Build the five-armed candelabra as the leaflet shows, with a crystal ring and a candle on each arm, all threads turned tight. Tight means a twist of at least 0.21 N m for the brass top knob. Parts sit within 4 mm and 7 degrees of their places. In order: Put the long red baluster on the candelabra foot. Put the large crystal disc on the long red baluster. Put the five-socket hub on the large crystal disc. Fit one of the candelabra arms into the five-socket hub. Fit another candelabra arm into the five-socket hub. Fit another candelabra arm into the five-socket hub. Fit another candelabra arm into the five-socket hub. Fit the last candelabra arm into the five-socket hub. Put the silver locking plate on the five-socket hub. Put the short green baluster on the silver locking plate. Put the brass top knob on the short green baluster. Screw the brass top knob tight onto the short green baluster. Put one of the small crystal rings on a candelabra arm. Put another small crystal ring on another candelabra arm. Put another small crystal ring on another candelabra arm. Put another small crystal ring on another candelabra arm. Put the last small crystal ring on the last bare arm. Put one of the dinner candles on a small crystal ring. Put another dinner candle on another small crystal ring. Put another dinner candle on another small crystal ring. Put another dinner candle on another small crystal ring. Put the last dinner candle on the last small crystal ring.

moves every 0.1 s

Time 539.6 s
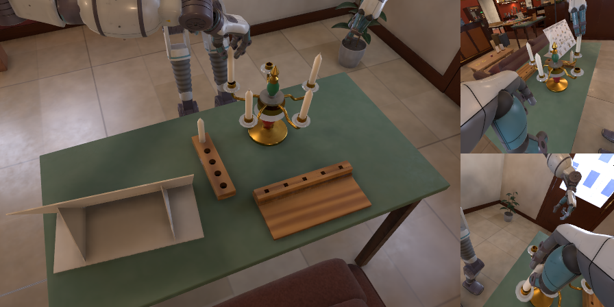C552 R501658474496598518586495550010t522541653i533568654m509575655e372595443 L605668519468594512535500594040t522484646i522401647m508446593e627581642

R498502500498500497500
R499501501498501497500
R500501501
R500501500
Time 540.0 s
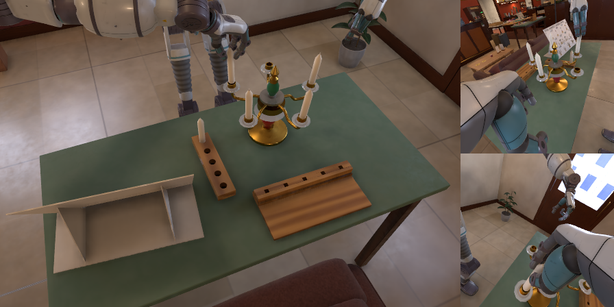C552 R501658474499599516587493549010t522541653i533568654m509575655e369596444 L605668519468594512535500594040t522484646i522401647m508446593e627581642

hold
hold
R500502500
R500505500500499501500i500498500m499490496
R500506500
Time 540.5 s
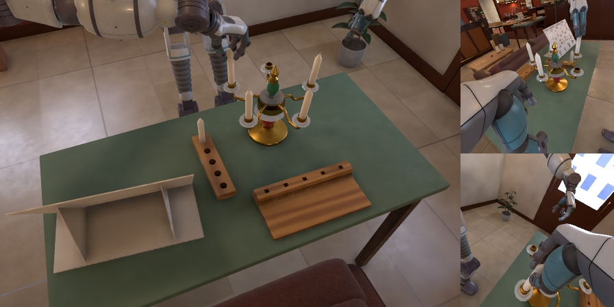C552 R501659474499599516586493550010t522541653i533568654m509575655e369596444 L605668519468594512535500594040t522484646i522401647m508446593e627581642

R501505500
hold
R500501500
hold
hold
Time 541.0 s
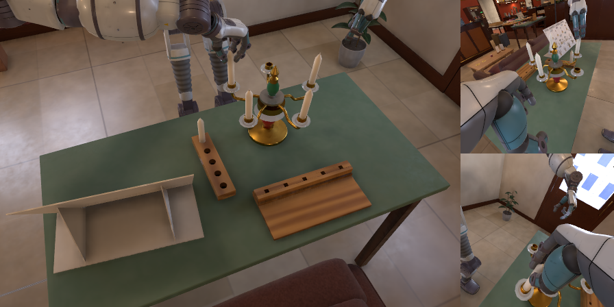C552 R501661474498599516586493550009t522541653i534568654m509575655e370597444 L605668519468594512535500594040t522484646i522401647m508446593e627581642

R499504500
R499508499500501499500
R499510499
R500509499501500499500
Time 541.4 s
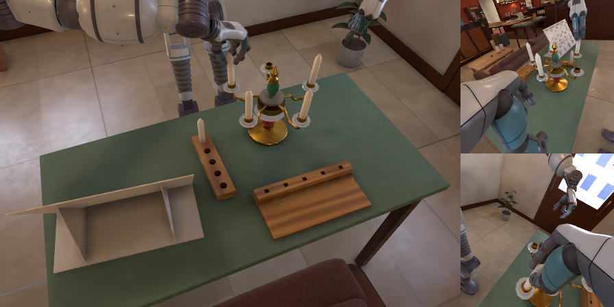C552 R501663474499599516587493549009t522541653i534567654m509575655e369599445 L605668519468594512535500594040t522484646i522401647m508446593e627581642

Rt498511497m499489495
R500502500
hold
hold
Rt499509497i499499499m500492496
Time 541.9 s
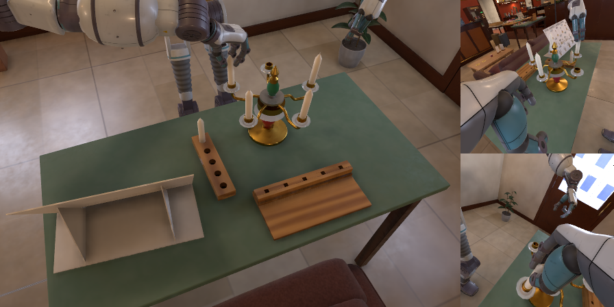C552 R501664473500599517586492550009t522541653i534567654m509575655e369600445 L605668519468594512535500594040t522484646i522401647m508446593e627581642

Rt500503499i500499500m500497499
Rt500499500i500501500m500501500
hold
Rt500499500i500501500m500501500
Rt500499500i500502500m500501500
Rt500497500i500504500m500503500
Rt500493500i500510500m500506499
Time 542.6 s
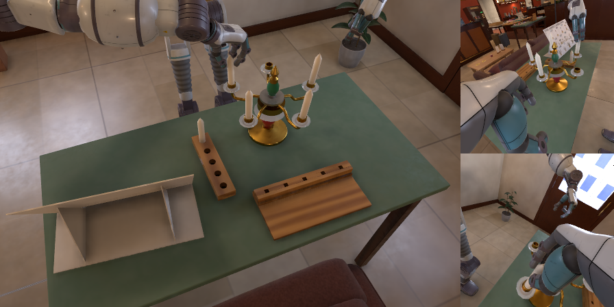C552 R501665473500599517586492550015t522539653i534570654m509578655e369600445 L605668519468594512535500594040t522484646i522401647m508446593e627581642

Rt500491500i500514500m500509499
Rt500492500i500513500
Rt500497500i500507500m500503500
hold
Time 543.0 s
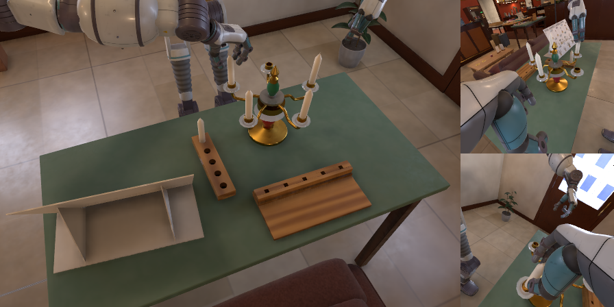C552 R501665473500599517586492550036t522530653i534585654m509586654e369600445 L605668519468594512535500594040t522484646i522401647m508446593e627581642

hold
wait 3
R500498500
R500490500e499492499
R499480500e498487499
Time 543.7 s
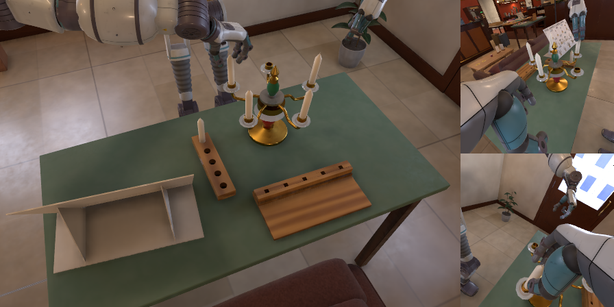C552 R501662473500599517586492550035t522530653i534585654m509586654e369599445 L605668519468594512535500594040t522484646i522401647m508446593e627581642

R498472500e497485500
R497468500e496485500
R494463494499499500500e493483501
R487463487497496500500e490483504
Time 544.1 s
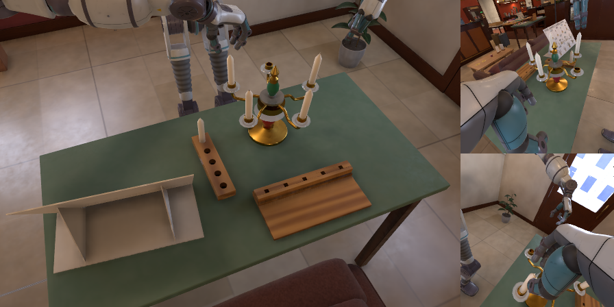C552 R499648472500599516586492551035t522530653i534585654m509586654e367592445 L605669519468594512535500594040t522484646i522401647m508446593e627581642

R478474475495493499500e485488508
R469491465494491499500e481495511
R465509461494490500500e481503511
R468519463494490500500e485506509
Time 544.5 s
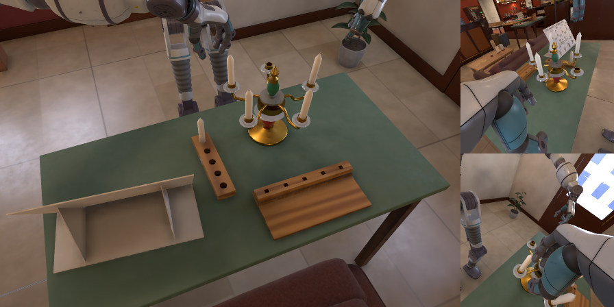C552 R486645457500600507578496562035t522530653i534585654m509586654e359589449 L605668519468594512535500594040t522484646i522401647m508446593e627581642

R476535472495492501500e492511506
R484548481496495501500e496517504
R490554489497497501500e499519503
R493555492498498500500e501521502
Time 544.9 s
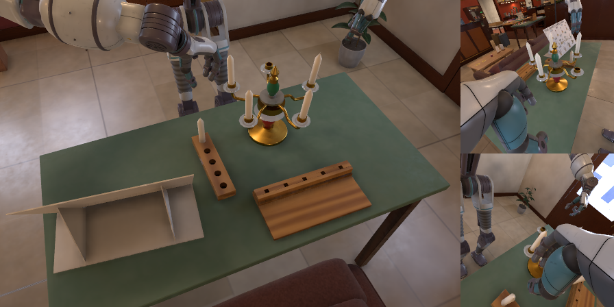C552 R480665450500600502574499568035t522530653i534585654m509586654e356596451 L605668519468594512535500594040t522484646i522401647m508446593e627581642

R493554492498498500500e502520502
R493553493498498500500e503520502
R494547493498498500500e503517502
R495539495e503515501
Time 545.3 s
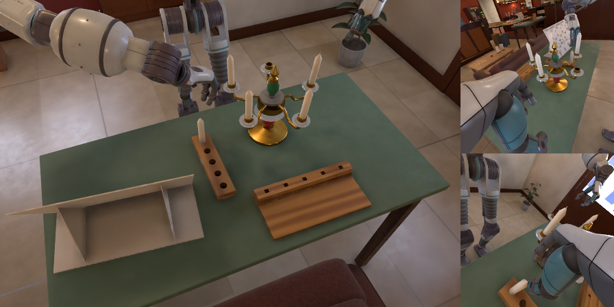C552 R478686447500600501572500570035t522530653i534585654m509586654e358604452 L605668519468594512535500594040t522484646i522401647m508446593e627581642

R497529497499499500500e502511501
R498520498
R499509499
hold
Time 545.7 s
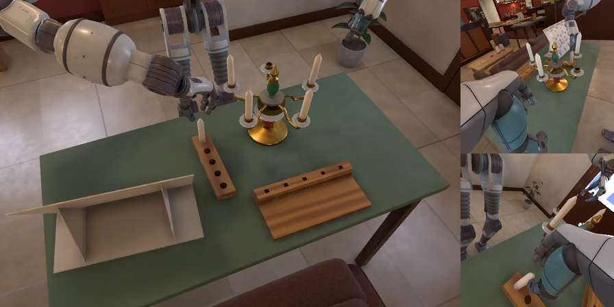C552 R477693446500600500571500570035t522530653i534585654m509586654e358608452 L605668519468594512535500594040t522484646i522401647m508446593e627581642

R500501500
hold
R500501500
R500507500
R500515500
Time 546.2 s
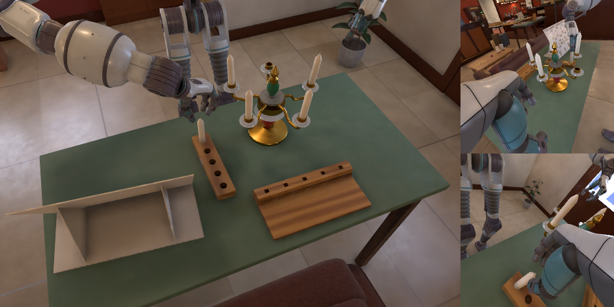C552 R477695446500600500571500570035t522530653i534585654m509586654e359608452 L605668519468594512535500594040t522484646i522401647m508446593e627581642

R500522500
R500522499
R500519499499500500500
R500515499e502504499
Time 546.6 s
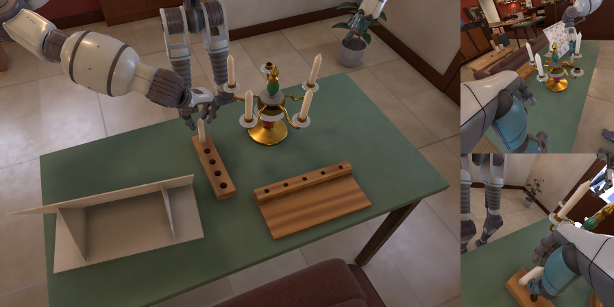C552 R477703445500600500571500570035t522530653i534585654m509586654e360613453 L605668519468594512535500594040t522484646i522401647m508446593e627581642

R500508500e502500499
hold
hold
hold
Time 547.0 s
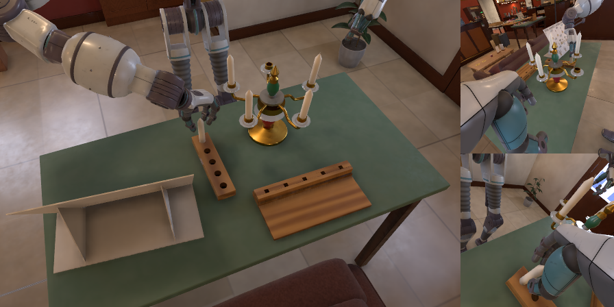C552 R477705446500600499571500570035t522530653i534585654m509586654e361613452 L605668519468594512535500594040t522484646i522401647m508446593e627581642

hold
hold
Rt500505500i500497500m500497500
Rt500506500i500496500m500495500
Rt500506500i500496500
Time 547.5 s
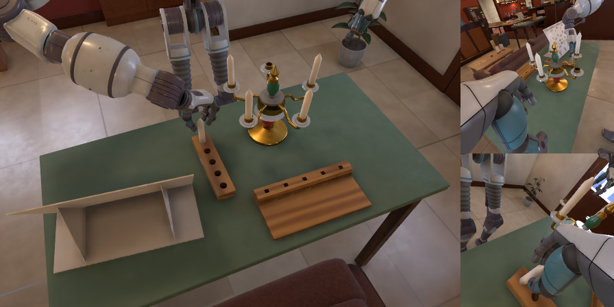C552 R477705446500600499571501570029t522534653i534583654m509583654e361613452 L605668519468594512535500594040t522484646i522401647m508446593e627581642

Rt500504500i500496500m500495500
Rt500504500i500496500m500495500
Rt499504500i500496500m500495500
Rt499504500i500496500m500495500
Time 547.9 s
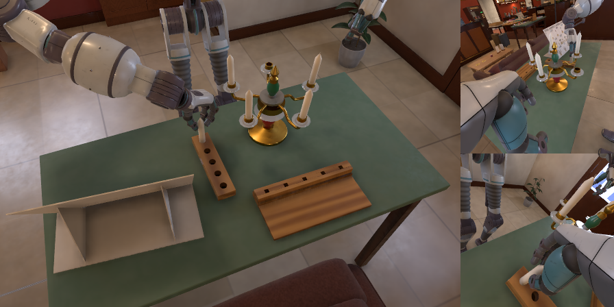C552 R477705446500600499571501570018t522539653i534578654m509577654e361613452 L605668519468594512535500594040t522484646i522401647m508446593e627581642

Rt500504500i500496500m500495500
Rt500499500i500495500m501500500
Ri500495500
Ri500495500
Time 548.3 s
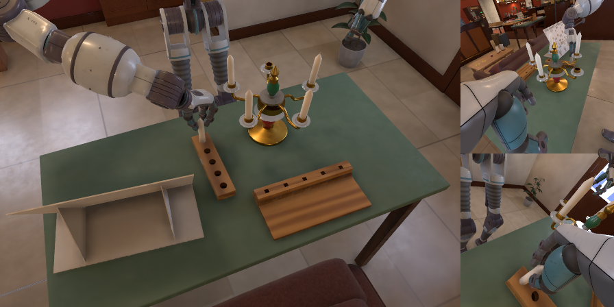C552 R477704446500600499571500570015t521539654i534572655m509576655e361613452 L605668519468594512535500594040t522484646i522401647m508446593e627581642

Ri500495500
Ri500497500
Rt501507498i499499499m499497499
Rt501511497i499498498m499495498
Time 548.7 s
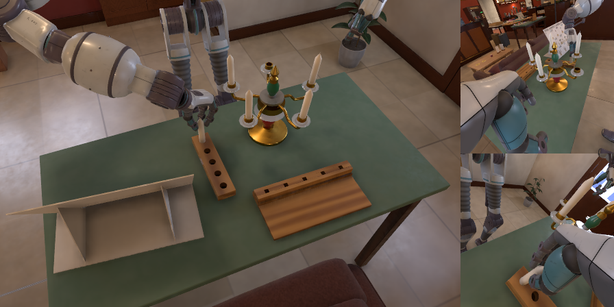C552 R477705446500600499571500570013t521539653i534569655m509576655e361613452 L605668519468594512535500594040t522484646i522401647m508446593e627581642

Ri499497498
R500495500t500509498i499495499m500495498
R500486500t500511497i499495498m500494497
R501477500
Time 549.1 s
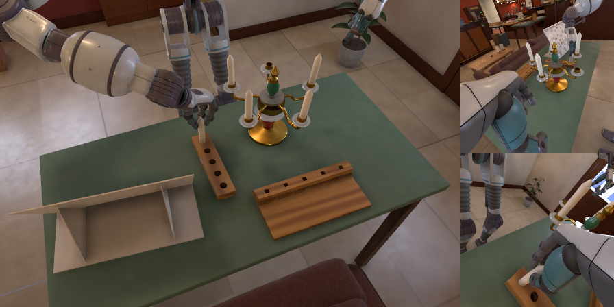C552 R477702446500600499571500570010t521541653i533568654m509575654e360612452 L605668519468594512535500594040t522484646i522401647m508446593e627581642

R503472501m500493498
R510469503i499496499e502487495
R521464506e510486490
R529461508500499500500e516486487
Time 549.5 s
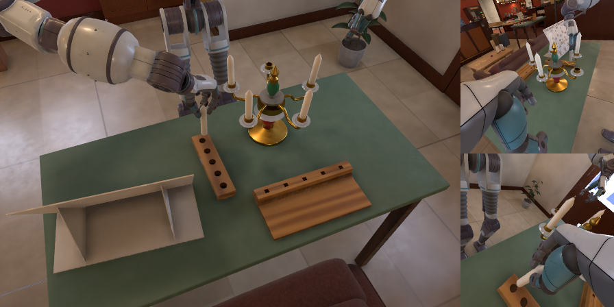C552 R481689447500600499571501570010t521541653i533568654m509575655e361607450 L605668519468594512535500594040t522484646i522401647m508446593e627581642

R533459509e520486486
R533459509500500500500e522486485
R533458510e523485485
R533458510499500500500e524485485
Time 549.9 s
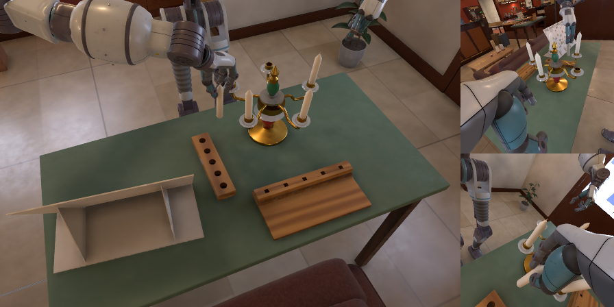C552 R495672451500600499571501570010t521541653i533568654m509575655e370601444 L605669519468594513535499594040t522484646i522401647m508446593e627581641

R534457509499500499500e526483486
R534460511e527483487
R534460513e529482487
R534463518499500500500e530483488
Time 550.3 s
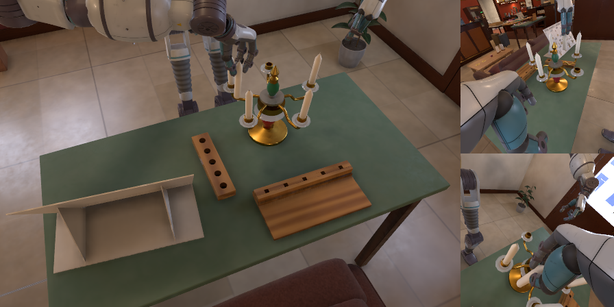C552 R509655456500600498571502570010t521541653i533568654m509575655e382593439 L605668519468594512535500594040t522484646i522401647m508446593e627581642

R534470525e532485489
R533477533e532486490
R531487541499500499500e532490491
R527497546t501512497m499492497e531494493
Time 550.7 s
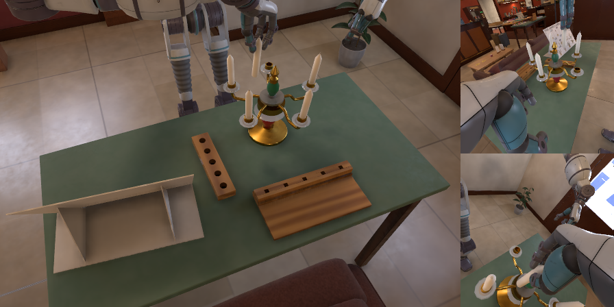C552 R522645469500600496571503570010t521541653i533568654m509575655e396587435 L605669519468594513535499594040t522484646i522401647m508446593e627581642

R523504548499500499500t501514496i499495498m499492496e531496494
R520508548t501516496i499494498m499491496e531498495
R519511548499500499500t501516495
R517512543
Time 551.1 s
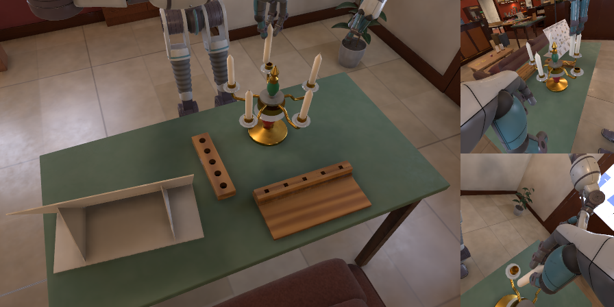C552 R531648489500600494571504570009t521542653i534568654m509575654e410586432 L605668519468594512535500594040t522484646i522401647m508446593e627581642

R513517534
R508519522
R503518510
R501513503
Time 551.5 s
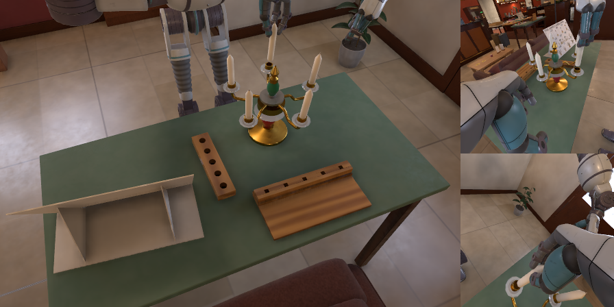C552 R535655499500600494571504570009t522542653i534568654m509575655e418589432 L606669519468594512535500594040t522484646i522401647m508446593e627581642

hold
hold
hold
hold
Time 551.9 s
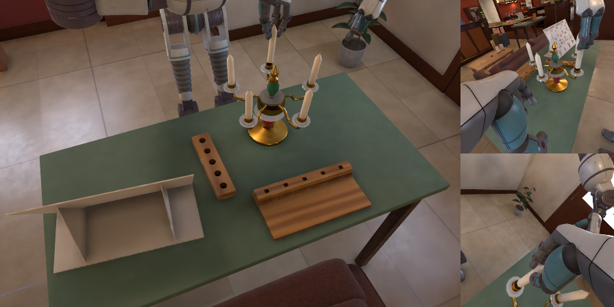C552 R535656499501600494571503570009t522542653i534568654m509575655e418590432 L605668519468594512535500594040t522484646i522401647m508446593e627581642

R498504498
R496507497501500499500
R496508497
R498506499501499499500t500515495m500490495
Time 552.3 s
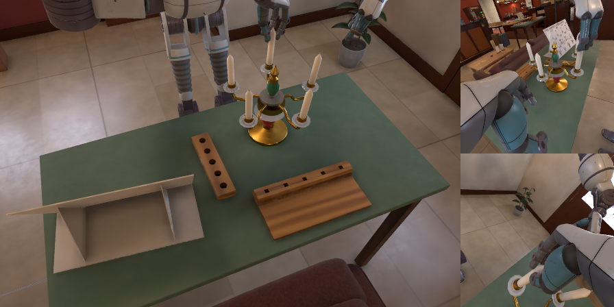C552 R534658499502600495571502570009t522542653i534568654m509575655e415593432 L605669519468594512535500594040t522484646i522401647m508446593e627581642

R500506499e498502501
R500506500e499501501
Re499501500
R500505499
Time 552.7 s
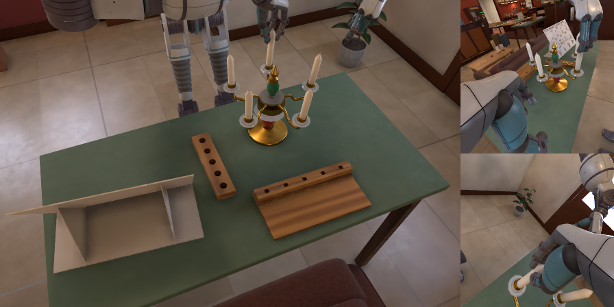C552 R534659499503600496570501571008t521543652i534568654m509576654e415593433 L605668519468594512535500594040t522484646i522401647m508446593e627581642

hold
hold
R499504498501501500500
R499504499501501499500
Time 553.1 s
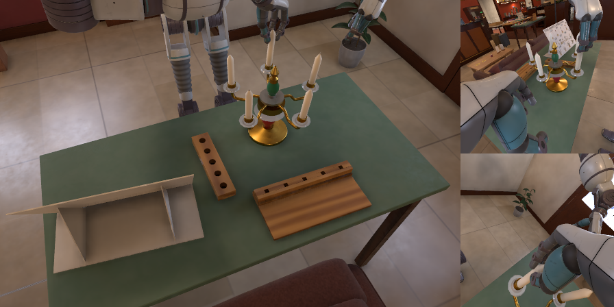C552 R534659499503600496571501571008t521543652i534568654m509576654e415593433 L605668519468594512535500594040t522484646i522401647m508446593e627581642

hold
R499505498501500499500
hold
R499505498501500499500
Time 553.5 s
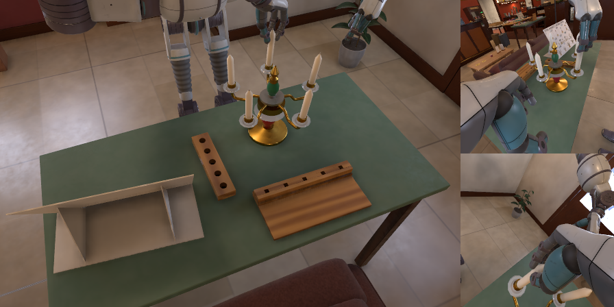C552 R534659499504600497571499570008t521543652i534568654m509576654e413594433 L605668519468594512535500594040t522484646i522401647m508446593e627581642

R500507498501500499500
R499509498
hold
Rt502514496m499490497
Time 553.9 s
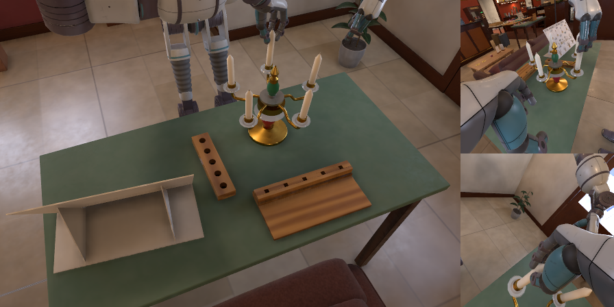C552 R533660498506600498571497570008t521544652i534568654m509576654e412595433 L605668519468594512535500594040t522484646i522401647m508446593e627581642

hold
hold
R500506499501500500500
R500505499
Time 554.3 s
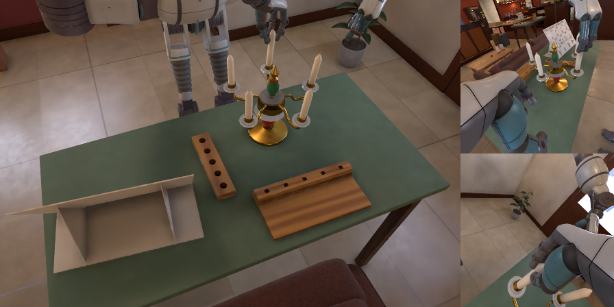C552 R534660499506600499571496570008t521544652i534568654m509577654e412596433 L605669519468594512535500594040t522484646i522401647m508446593e627581642

hold
R499505499500500500500
R499505499
hold
hold
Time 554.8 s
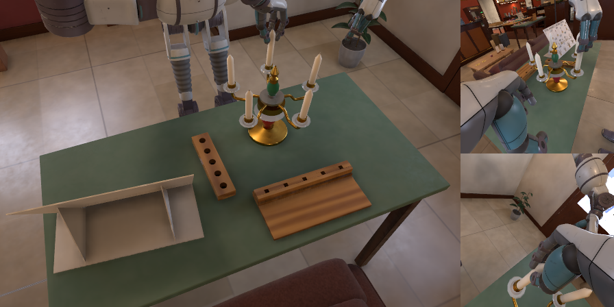C552 R533660499507600499571496571008t521544652i534568654m509577654e411596433 L605668519468594512535500594040t522484646i522401647m508446593e627581642

R499505498501500499500
R499506498501500498500
R498508498501500499500
R499510498
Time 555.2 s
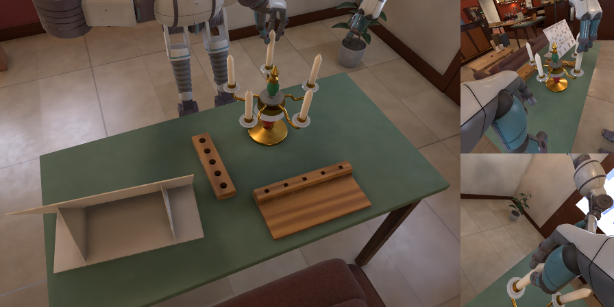C552 R533660498509600500571494571008t521544652i534568654m509577654e409597433 L605668519468594512535500594040t522484646i522401647m508446593e627581642

R500511499
hold
hold
hold
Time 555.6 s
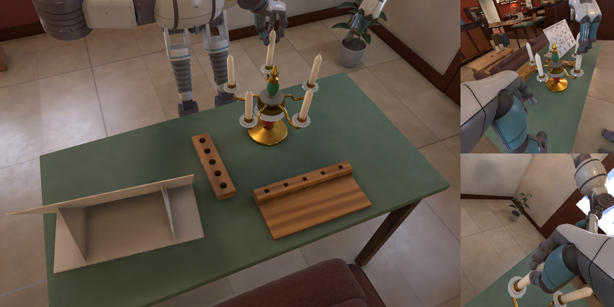C552 R533661498509600500571494571006t524545652i533565653m509577655e409599433 L605668519468594512535500594040t522484646i522401647m508446593e627581642

R499504500500500500500t498513496i499498499
R499504500500500499500
R499505500500500498500
hold
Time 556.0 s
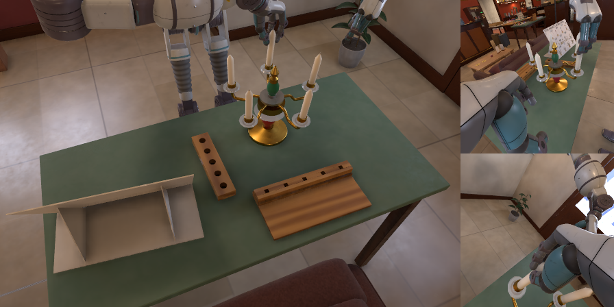C552 R533661499511599500570492571006t523546652i533566653m509578655e408599434 L605668519468594512535500594040t522484646i522401647m508446593e627581642

R499507500
R499510499
hold
Rt500512496i499496499
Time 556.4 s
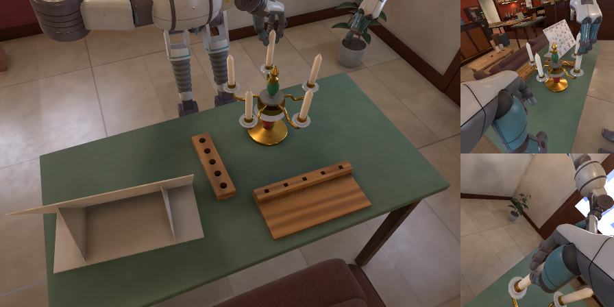C552 R533663499511599500570492571004t524547652i532564652m509578655e408600434 L605668520468594512535500594040t522484646i522401647m508446593e627581642

R500505498500500500500
hold
hold
R499504500500500500500
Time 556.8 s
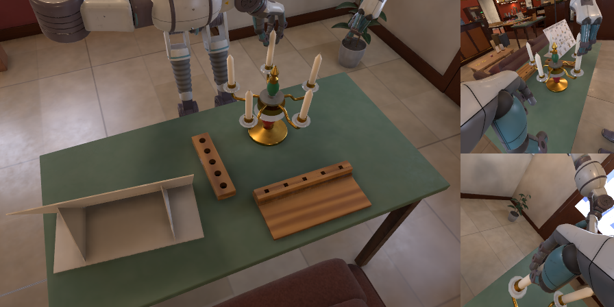C552 R533663499512599500570492571003t524547652i532563653m509579655e408600434 L605668519468594512535500594040t522484646i522401647m508446593e627581642

R499503500500499499500
R498503500499499498500
R498502500499500498500
hold
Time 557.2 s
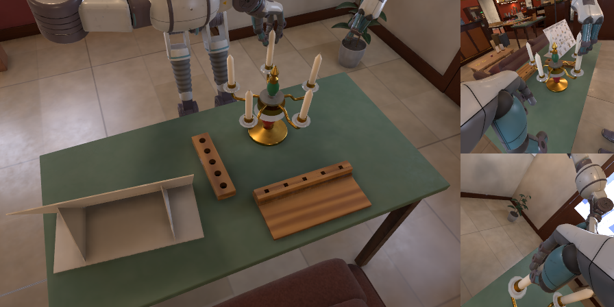C552 R532663499514599499569491571003t524547652i532563653m509579655e406601434 L605668519468594512535500594040t522484646i522401647m508446593e627581642

hold
hold
R500504500501500499500
R500505500e498502501
